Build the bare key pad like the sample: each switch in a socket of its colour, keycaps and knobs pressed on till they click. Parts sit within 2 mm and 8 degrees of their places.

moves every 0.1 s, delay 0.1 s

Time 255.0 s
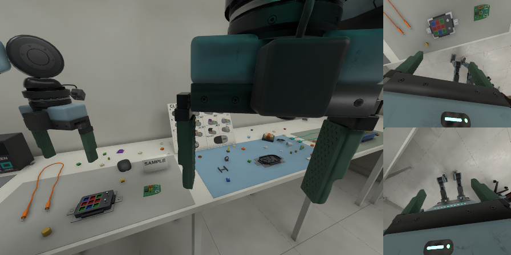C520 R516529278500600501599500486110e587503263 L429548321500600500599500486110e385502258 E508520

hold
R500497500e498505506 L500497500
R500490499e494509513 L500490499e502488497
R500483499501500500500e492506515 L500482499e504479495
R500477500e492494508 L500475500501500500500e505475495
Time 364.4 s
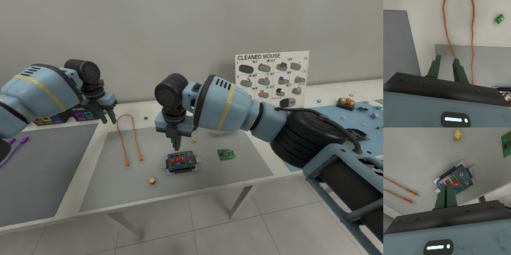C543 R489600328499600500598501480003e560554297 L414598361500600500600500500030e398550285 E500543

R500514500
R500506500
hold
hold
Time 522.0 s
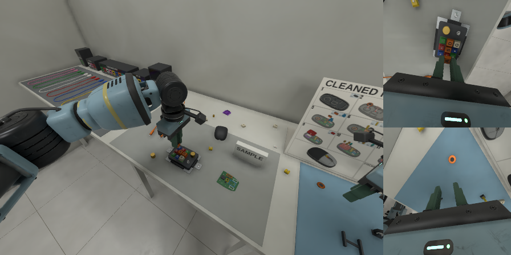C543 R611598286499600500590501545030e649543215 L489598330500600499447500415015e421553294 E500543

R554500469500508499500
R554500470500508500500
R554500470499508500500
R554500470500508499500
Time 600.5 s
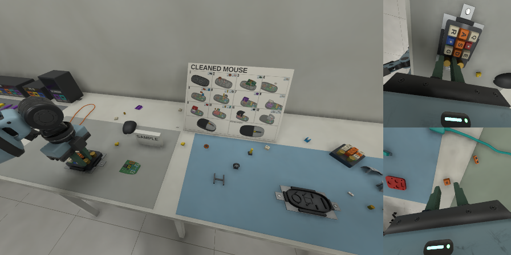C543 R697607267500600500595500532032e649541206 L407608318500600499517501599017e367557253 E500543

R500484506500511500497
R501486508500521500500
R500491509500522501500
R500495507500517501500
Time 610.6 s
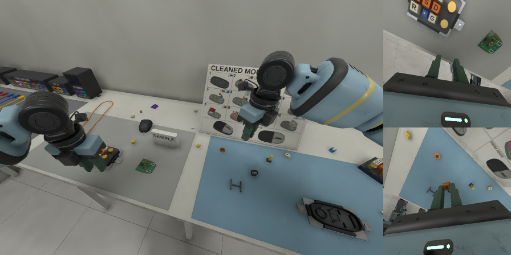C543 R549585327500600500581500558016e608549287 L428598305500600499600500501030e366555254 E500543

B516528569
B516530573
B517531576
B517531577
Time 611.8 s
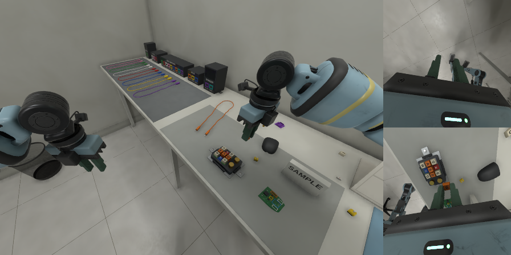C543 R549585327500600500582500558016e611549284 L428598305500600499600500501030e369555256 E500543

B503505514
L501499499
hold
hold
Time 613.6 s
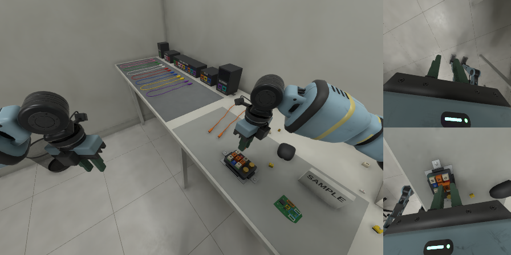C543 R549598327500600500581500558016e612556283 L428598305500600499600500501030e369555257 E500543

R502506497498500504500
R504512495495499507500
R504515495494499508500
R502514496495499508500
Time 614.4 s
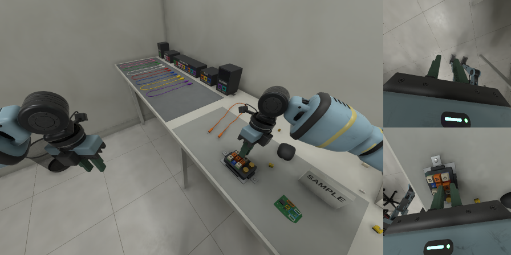C543 R550606324487599492579515559016e616561279 L428598305500600499600500501030e369555256 E500543

hold
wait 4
R499500500499500500500
hold
R499502500499500500500
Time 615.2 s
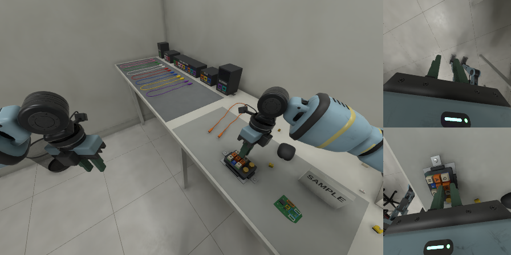C543 R550606324487599491579515559016e616561279 L428598305500600499600500501030e369555257 E500543

R500505500
hold
hold
hold
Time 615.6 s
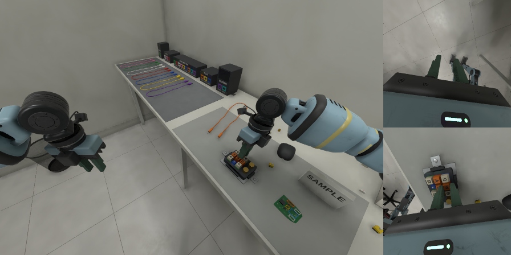C543 R550607324487599490579516559016e615562279 L428598305500600499600500501030e369555256 E500543

hold
hold
R499500500502500502500
R499501500503500504500
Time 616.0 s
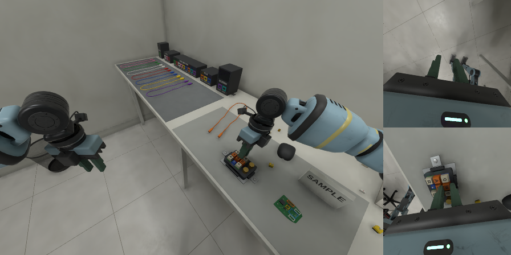C543 R550607324487599491579516559016e615562279 L428598305500600499600500501030e369555256 E500543

R500501500499500503500
R500500499495500500500
R500500499496500497500
R501501500499500494500e495494505
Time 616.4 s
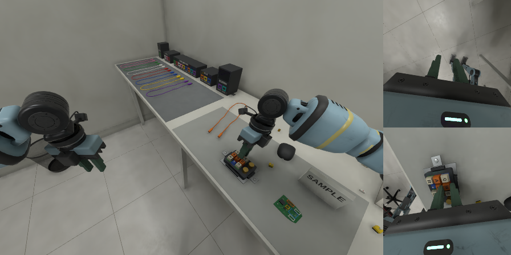C543 R550608324485598488579519558016e616563279 L428598305500600499600500501030e369555256 E500543

R501500500503500496500
R500500501506500499500
R500501501503500501500
R500500500499500503500
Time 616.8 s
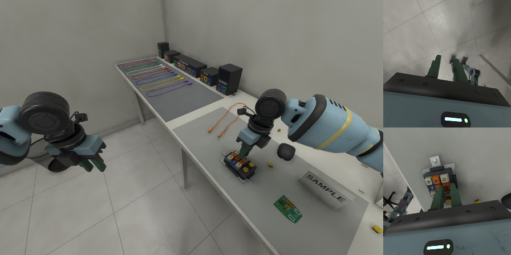C543 R550608325489599493580513559016e615561280 L428598305500600499600500501030e369555257 E500543

R500500500498500502500
hold
hold
hold
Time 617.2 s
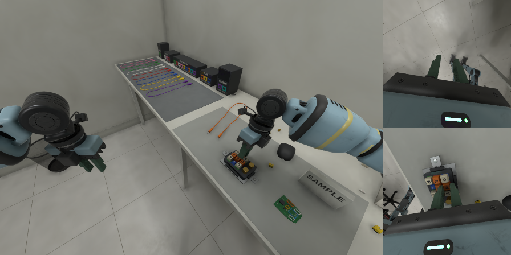C543 R550608325487599491579516559016e616562279 L428598305500600499600500501030e369555256 E500543

hold
R500500500500500500505
hold
hold
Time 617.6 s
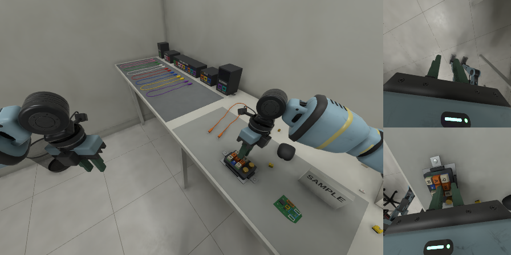C543 R550608325487599491579516559021e616562279 L428598305500600499600500501030e369555257 E500543

hold
R499499500501500498500
R498495500504500495500
R498494501506500492500
R499496500506500491500
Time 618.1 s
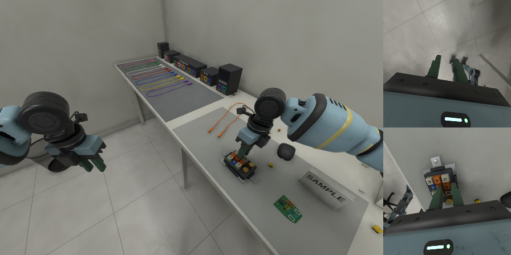C543 R549606325492600495580509559021e615561280 L428598305500600499600500501030e369555256 E500543

R499499500504500493500
R500500500502500497500
hold
hold
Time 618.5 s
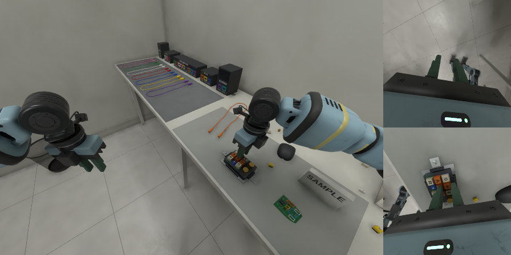C543 R549606325500600500580500559021e613559281 L428598305500600499600500501030e369555256 E500543

R500500500500500500479
hold
hold
hold
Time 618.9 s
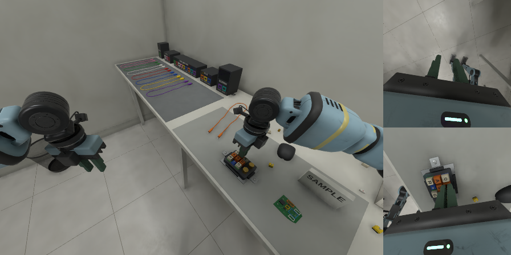C543 R549606325500600500581500559000e613559281 L428598305500600499600500501030e369555257 E500543

R500501500
R500505500
R500508500
R500509500
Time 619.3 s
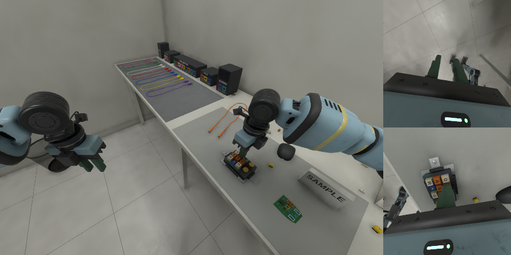C543 R549607325500600500580500559000e613560281 L428598305500600499600500501030e369555257 E500543

R500511500
R500514500
R500514500
hold
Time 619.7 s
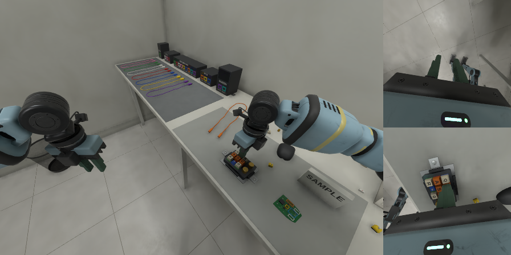C543 R549608325500600501580499559000e613560282 L428598305500600499600500501030e369555257 E500543

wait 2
R504502500
R511489501499500500530
R525478503500499500500
R537473503500498500500e523482485
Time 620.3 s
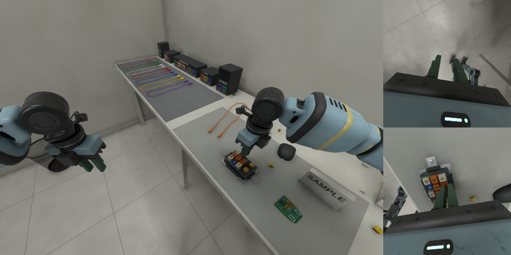C543 R553604325500600500580500560013e615559280 L428598305500600499600500501030e369555256 E500543

R549482505500498500500
R557493507500498500500
R560499507500497500500
R560500507
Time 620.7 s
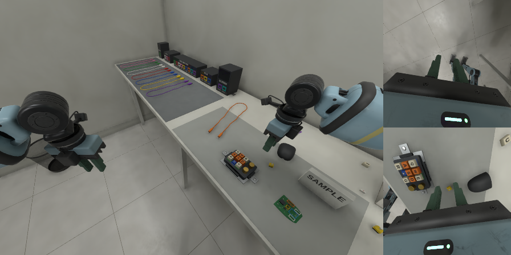C543 R575598328500600500578500562030e626554272 L428598305500600499600500501030e369555256 E500543

R560500507501498500500
R559500507501497500500e516495479
R559501507e513493482
R560500507500498499500
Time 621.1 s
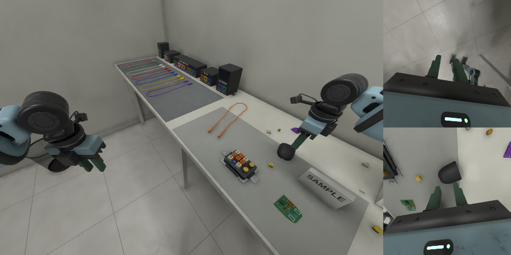C543 R601598331499600501576500565030e634553262 L428598305500600499600500501030e369555257 E500543

R560500507500497499500
R560500507
R560501507501498499500
R559500507501497499500
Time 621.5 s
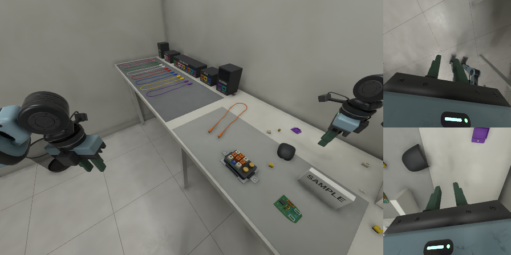C543 R628598334499600500574500568030e637551257 L428598305500600499600500501030e369555256 E500543

R553500506
R545500506500498499500e494495509
R534501505500498499500e494493510
R524500504501498499500e495497508
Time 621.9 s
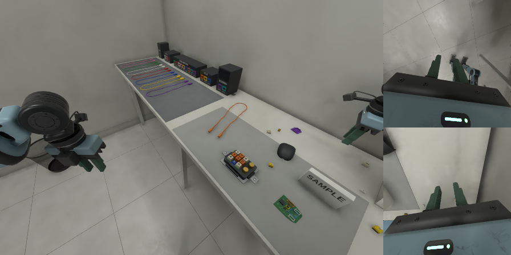C543 R650598336500600500571500570030e636550259 L428598305500600499600500501030e369555256 E500543

R512500502
hold
R500500500500500500500
hold
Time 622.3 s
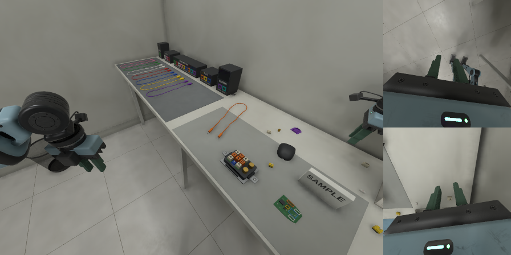C543 R654599337500600501570500571030e634549262 L428598305500600499600500501030e369555257 E500543

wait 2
R497501498499511500503
R494501495499523499500
R491502492498534499500
R489503490498541499500
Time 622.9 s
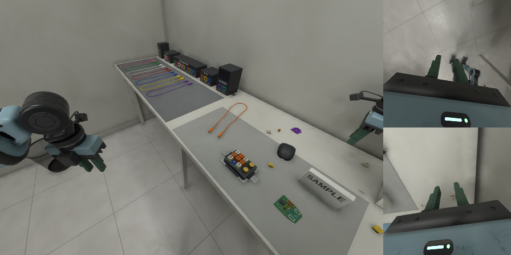C543 R653599336501600500581500558033e635550260 L428598305500600499600500501030e369555256 E500543

R488503488498544499500
R488503487498545499500e507499488
R491504486498545498500
R494505487499544498500
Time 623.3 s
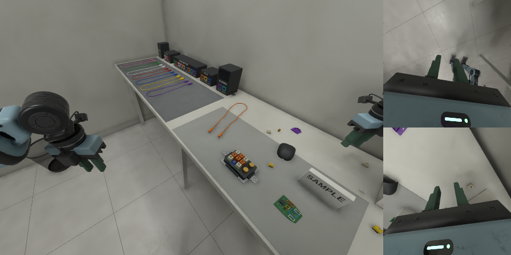C543 R648600330502600497600498498033e638551255 L428598305500600499600500501030e369555256 E500543

R502508488499545498500
R510508491499545497500
R515507494499544496500
R517507496500544496500
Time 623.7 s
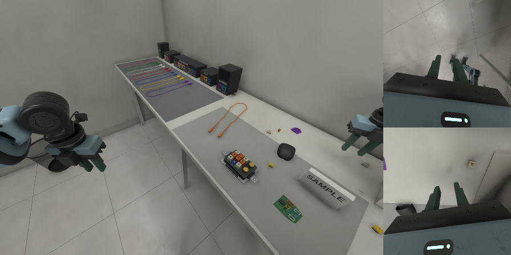C543 R649603326504600494576493436033e640552252 L428598305500600499600500501030e369555257 E500543

R516507496500544496500e500498502
R516507496500544496500e499499502
R517506496500544495500e498502503
R517507496500544495500e498501505
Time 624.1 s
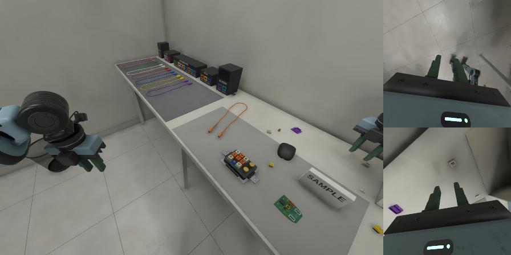C543 R656606324505599491520490402033e640552252 L428598305500600499600500501030e369555256 E500543

R517507496500544494500e498501505
R515506497501544494500e498502505
R513505497501544494500e497503504
R511504498501543493500
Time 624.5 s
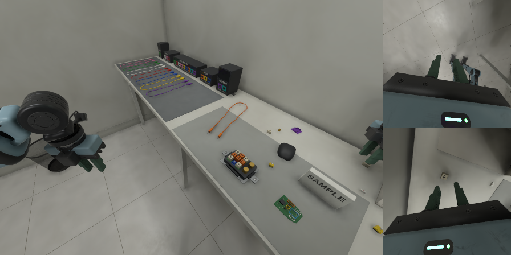C543 R663608322507599487454492412033e639553254 L428598305500600499600500501030e369555256 E500543

R508503498501536494500
R506504498501528496500
R504508498501515497500
R502514498500505499500
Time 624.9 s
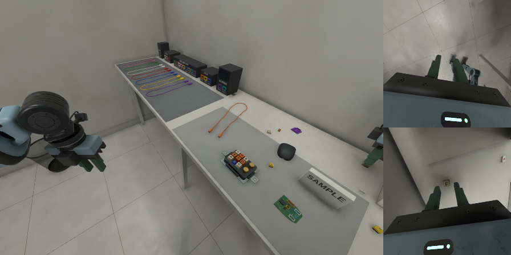C543 R667610321508599485417498445033e638554256 L428598305500600499600500501030e369555256 E500543

R501515498
R501512499
R501507499
hold
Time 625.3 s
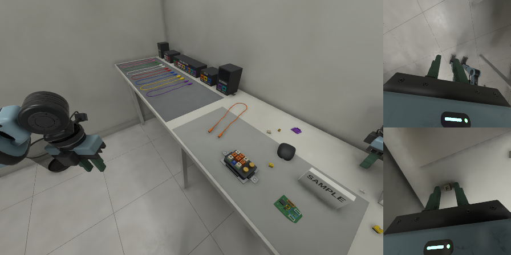C543 R668615320508599485412500453033e637556256 L428598305500600499600500501030e369555256 E500543

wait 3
R500500500
R500499500
hold
hold
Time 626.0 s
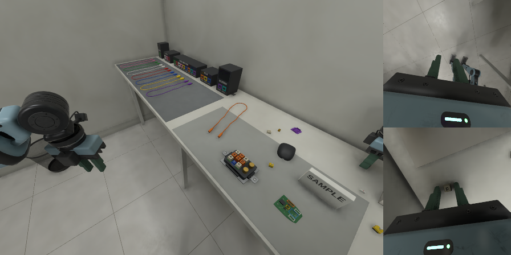C543 R668616320508599485412500453033e638556256 L428598305500600499600500501030e369555257 E500543

R500499500500500500497
R500500500500500500496
R500500500500500500497
hold
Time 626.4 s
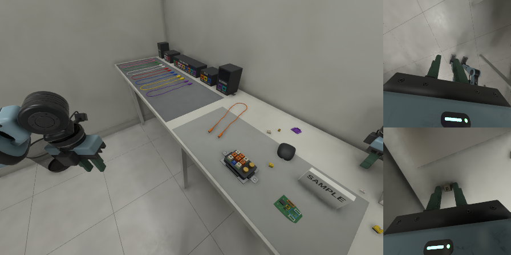C543 R668616320508599485412500453029e637556256 L428598305500600499600500501030e369555257 E500543

R500500500500500500497
hold
R500500500500500500497
hold
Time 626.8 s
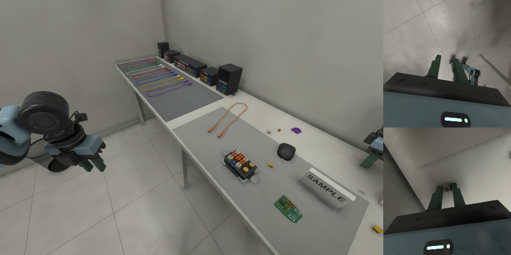C543 R668616320508599485412500453021e637556256 L428598305500600499600500501030e369555257 E500543

R500500500500500500497
hold
R500500500500500500497
hold
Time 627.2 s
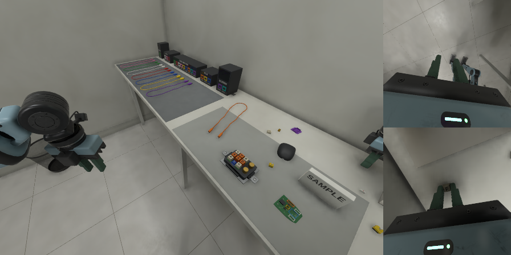C543 R668616320508599485412500453017e637556256 L428598305500600499600500501030e369555257 E500543

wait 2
R499496501
R497493503
R488495506
R479498509
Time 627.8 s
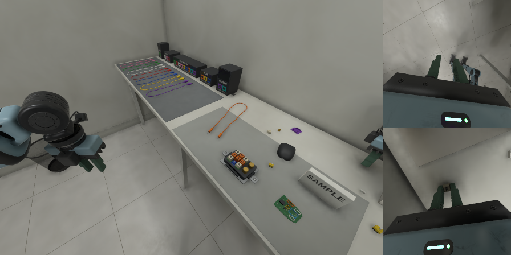C543 R667614321508599485412500453017e637556256 L428598305500600499600500501030e369555257 E500543

R475500510
R477501509
R485503506
R495505502
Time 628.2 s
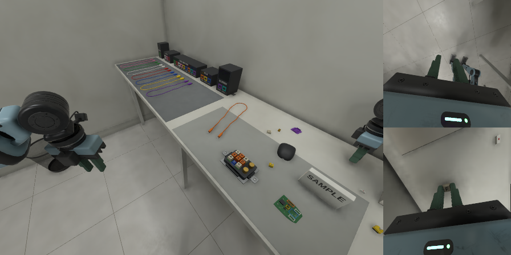C543 R658614325508599485412500453017e637557257 L428598305500600499600500501030e369555256 E500543

R500507500
R501506500
R500503501
hold
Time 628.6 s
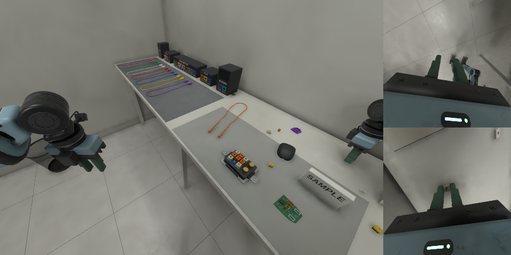C543 R656616325508599485412500453017e636557258 L428598305500600499600500501030e369555257 E500543

hold
R500503500
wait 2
R500501500
R500500500
hold
R500500500500500500515
hold
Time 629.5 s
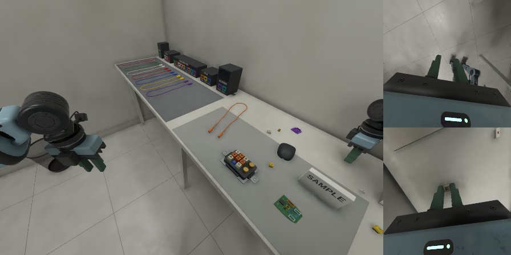C543 R656616325508599485412500453017e636557258 L428598305500600499600500501030e369555256 E500543

hold
hold
R500499500
R500494501
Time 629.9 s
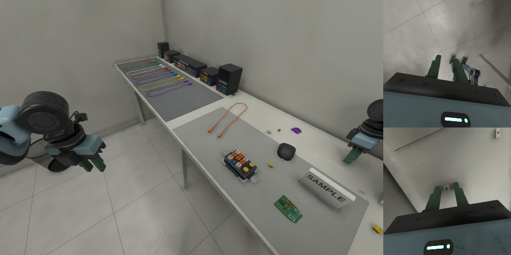C543 R656616325508598485412500453032e636557258 L428598305500600499600500501030e369555256 E500543

R499488502
R499483503e500490501
R499482503
R499488501
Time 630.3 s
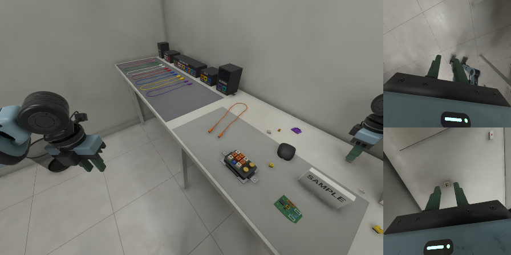C543 R656610326508599485412500453032e636555258 L428598305500600499600500501030e369555256 E500543

R499496500
R500498500
R501497500
R500497500
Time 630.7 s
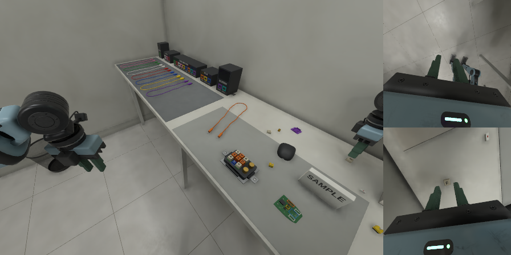C543 R656607326508599485412500453032e636554259 L428598305500600499600500501030e369555256 E500543

R500497500
R500497500
R500497500
R500497500
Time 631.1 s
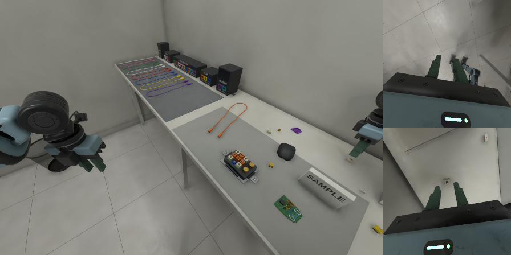C543 R656606326508598485412500453032e636553259 L428598305500600499600500501030e369555256 E500543

R501496501
R501496500
R500497500
R500497500
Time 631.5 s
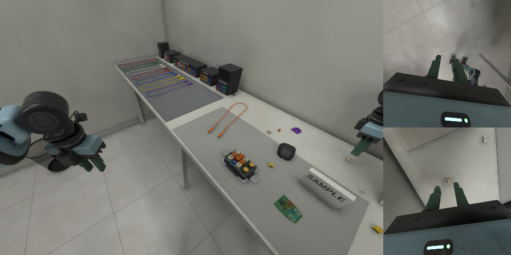C543 R656604326508599485412500453032e636553259 L428598305500600499600500501030e369555256 E500543

R500497500
R501497500
R501497500
R500497500
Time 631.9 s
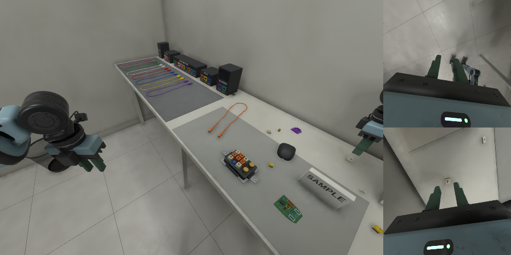C543 R656603326508598485412500453032e636552259 L428598305500600499600500501030e369555256 E500543

R500497501
R501497501
R501497500
R501497500
